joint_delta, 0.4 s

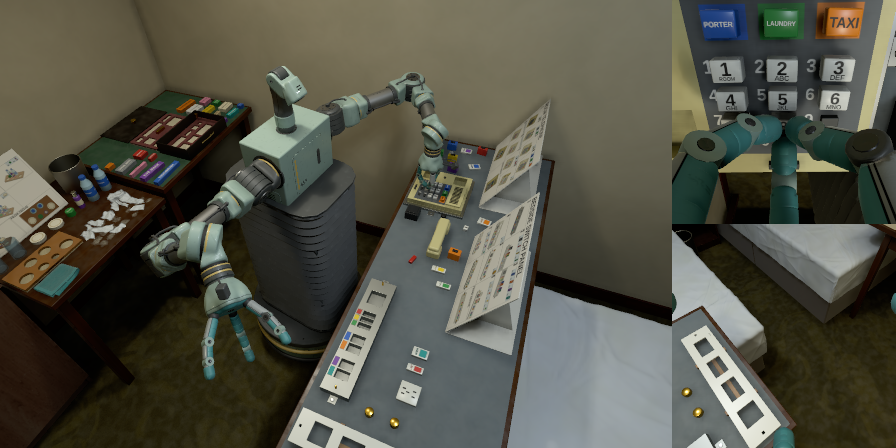R joints 153 82 -113 88 -142 90 -58, 485 -683 437, 76 -43 -49, -64 -63 -44, 142, tips 0 -82 147, 71 41 147, -71 41 147. L joints 98 68 -103 120 -122 101 -30, 400 345 62, 0 0 -100, 63 -78 0, 5, tips 0 10 147, 9 -5 147, -9 -5 147. Torso joints 290. Base. Camera 876 -893 1182, -42 56 -71, 83 56 -6

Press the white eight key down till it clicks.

Rt500500500m500500500 L485499498497494485506495t500494498i492505497m508504497 B500500500
